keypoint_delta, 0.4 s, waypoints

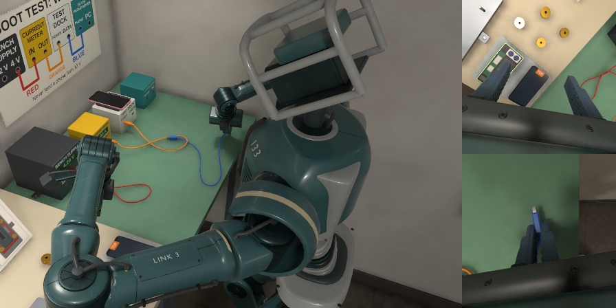R 60 930 1201, 9 90 42, 99 -3 -15, 8. L -264 756 636, -23 97 8, -15 -12 98, 80. Base. Camera 970, 5 65 75, 100 -8 0

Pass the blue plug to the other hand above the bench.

R470467465490504486475502502 L494495533511505454543501582 B500500500
